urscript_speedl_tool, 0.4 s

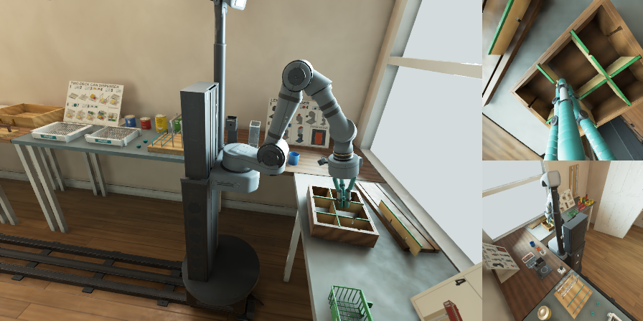R 425 525 705, 25 97 -4, -19 0 -98, 8. Base. Camera 580, 3 46 89, 100 -6 0

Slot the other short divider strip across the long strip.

speedl(in_tool([-0.005, 0.002, 0.017, 0.00, 0.00, 0.00]), a=5)
rq_move(214)
set_base([0.000, 0.000, 0.000])
